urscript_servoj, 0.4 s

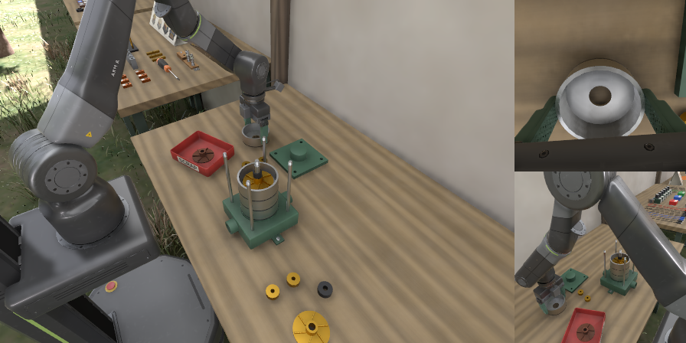R joints -19 51 83 0 46 18, 579 110 29, 0 0 -100, 1 -100 0, 92. Torso joints 433. Camera 206 -574 604, 34 63 -70, 86 -51 -4
servoj([-0.3326, 0.8942, 1.4525, -0.0004, 0.7962, 0.3182])
rq_move(43)
set_torso([0.433])

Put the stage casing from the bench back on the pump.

servoj([-0.3342, 0.8856, 1.4522, -0.0044, 0.8071, 0.3230])
rq_move(66)
